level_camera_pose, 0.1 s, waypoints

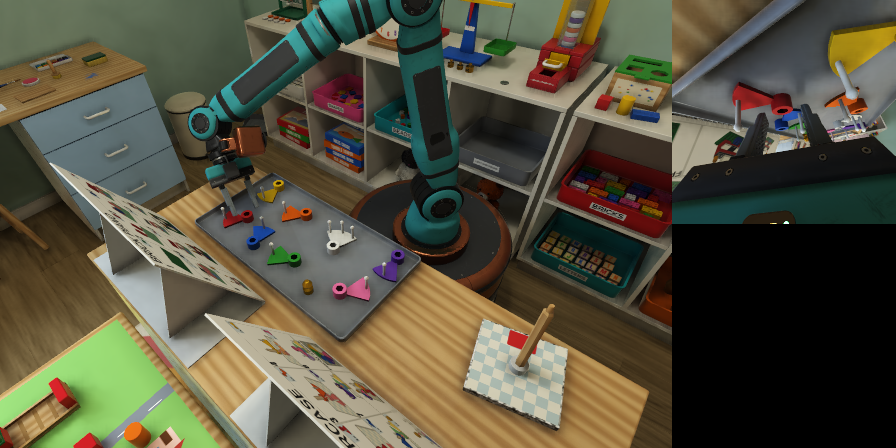R -272 648 747, 31 76 -56, 88 0 48, 46. Camera 688, -4 69 72, 100 6 0
R432662437531576444588500548046

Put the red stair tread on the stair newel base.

R433665434531576444588500548046
